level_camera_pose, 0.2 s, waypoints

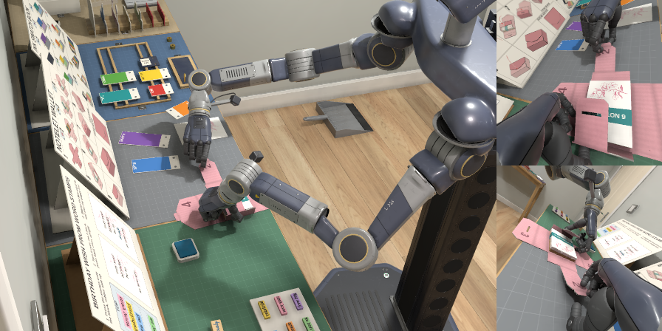R -63 1247 1413, 1 94 -35, 3 -35 -93, 17, tips 17 25 106, 17 70 108, 6 43 74, -10 40 66, -21 39 60. L 0 1250 1217, 23 97 8, 86 -16 -48, 32, tips 15 -15 108, 15 -80 109, 6 -43 75, -10 -40 66, -21 -39 60. Base. Camera 2055, 3 66 75, 100 -5 0
R484812603501594465503465407017t500500500i500500500m500500500r500500500l500500500 L500812554523597508586484452032t500500500i500500500m500500500r500500500l500500500 B500500500

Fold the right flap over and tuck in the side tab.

R484813603501593464502464407017i500500499 L500814554524597507586482452035t501500499i498494502l500499499
